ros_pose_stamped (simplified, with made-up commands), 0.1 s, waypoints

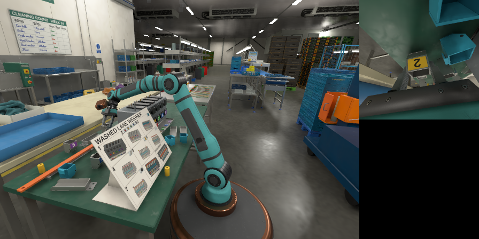R 532 670 54, -50 27 -82, -48 -88 0, 49. Base. Camera -708 437 531, 91 -23 -34, -24 -97 2
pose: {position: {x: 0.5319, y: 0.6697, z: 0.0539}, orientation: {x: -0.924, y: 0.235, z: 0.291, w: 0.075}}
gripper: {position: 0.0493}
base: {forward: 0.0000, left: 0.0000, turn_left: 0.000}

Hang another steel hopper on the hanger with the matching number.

pose: {position: {x: 0.5319, y: 0.6696, z: 0.0619}, orientation: {x: -0.924, y: 0.238, z: 0.290, w: 0.075}}
gripper: {position: 0.0391}
base: {forward: 0.0005, left: -0.0002, turn_left: 0.000}
